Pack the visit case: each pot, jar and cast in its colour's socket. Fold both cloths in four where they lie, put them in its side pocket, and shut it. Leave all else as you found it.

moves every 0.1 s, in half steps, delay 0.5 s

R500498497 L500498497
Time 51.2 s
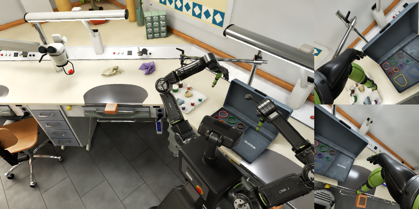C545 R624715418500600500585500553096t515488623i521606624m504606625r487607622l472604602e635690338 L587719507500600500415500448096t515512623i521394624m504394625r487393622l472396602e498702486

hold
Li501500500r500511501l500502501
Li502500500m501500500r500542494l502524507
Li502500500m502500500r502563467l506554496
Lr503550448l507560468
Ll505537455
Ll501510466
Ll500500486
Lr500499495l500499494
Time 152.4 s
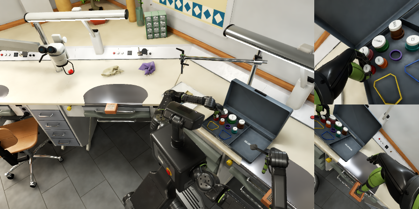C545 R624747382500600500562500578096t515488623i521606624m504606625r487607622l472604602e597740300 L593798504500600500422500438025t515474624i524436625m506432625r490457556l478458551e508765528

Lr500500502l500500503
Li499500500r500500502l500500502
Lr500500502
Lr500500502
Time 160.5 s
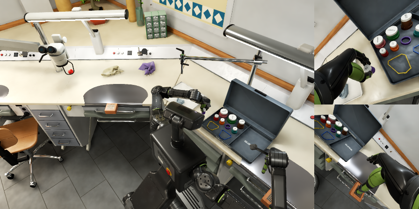C545 R623747382500600500562500578096t515488623i521606624m504606625r487607622l472604602e597740300 L573785507500600500424500436020t515472624i524439625m507436626r490457556l478458551e493759532

L573498455501502499500e577494467
L561506458e561496471
L550514465500502497500t501484495i499505498m499509496
L537522471t501482495i499506498m499510496
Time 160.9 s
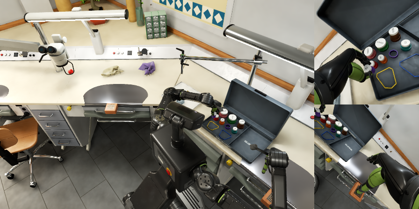C545 R624747382500600500562500578096t515488623i521606624m504606625r487607622l472604602e597740300 L590784497499600500423499437020t515472624i524439625m507436626r490457556l478458551e514760527

L528526477t501487497i499505499m499508497
L519526485
L509522492
L504516498500500500500i499505498
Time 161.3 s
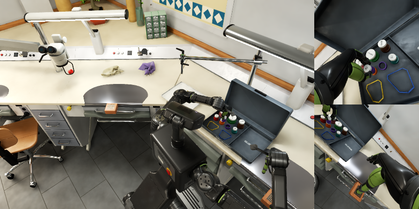C545 R624747382500600500562500578096t515488623i521606624m504606625r487607622l472604602e597740300 L604786488500600500422500438020t515472624i524439625m507436626r490457556l478458551e528760520

L500510500
hold
L497500500
L499498501
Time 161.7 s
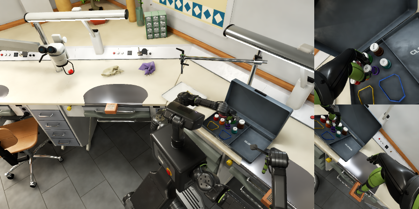C545 R624747382500600500562500578096t515488623i521606624m504606625r487607622l472604602e597740300 L609792484500600500422500438020t516472624i524439626m506436626r490457556l478458551e532763517

hold
hold
L497498500
L496500499
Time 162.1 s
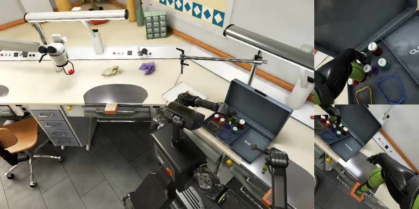C545 R623747382500600500562500578096t515488623i521606624m504606625r487607622l472604602e597740300 L610793484500600500422500438020t516472624i524439625m506436626r490457556l478458551e532763517

L496502499
L497500500
hold
hold
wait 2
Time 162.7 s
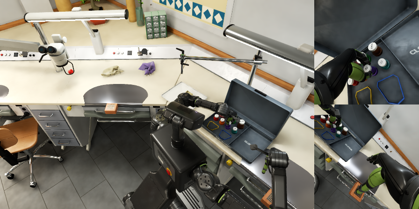C545 R624747382500600500562500578096t515488623i521606624m504606625r487607622l472604602e597740300 L610794484500600500422500438020t516472624i524439625m506436626r490457556l478458551e532764517

L496496502
hold
hold
L496498502
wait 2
L496502502
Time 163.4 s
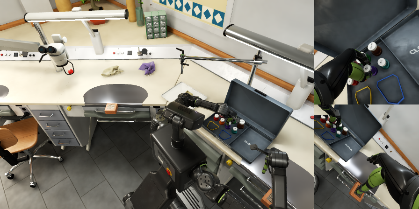C545 R624747382500600500562500578096t515488623i521606624m504606625r487607622l472604602e597740300 L610794484500600500422500438020t516472624i524439625m506436626r490457556l478458551e532764517

L496504502
L496506502
L497506500
L497504500
hold
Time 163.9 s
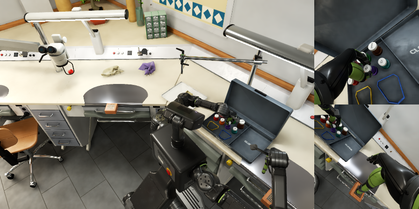C545 R624747382500600500562500578096t515488623i521606624m504606625r487607622l472604602e597740300 L609794484500600500422500438020t516472624i524439625m506436626r490457556l478458551e532764517

hold
L497502500
L497506500
L497508500
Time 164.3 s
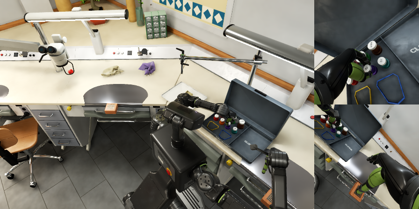C545 R624747382500600500562500578096t515488623i521606624m504606625r487607622l472604602e597740300 L609795484500600500422500438020t516472624i524439625m506436626r490457556l478458551e532765517

L499508501
hold
L496500502
hold
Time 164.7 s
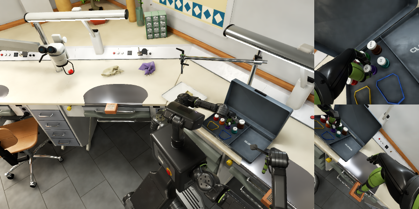C545 R624747382500600500562500578096t515488623i521606624m504606625r487607622l472604602e597740300 L609796484500600500422500438020t516472624i524439625m506436626r490457556l478458551e532765517

hold
Lt500490497i499503499m500506498
Lt500497499i500501499m500502499
Lt500501500i500499500m500499500
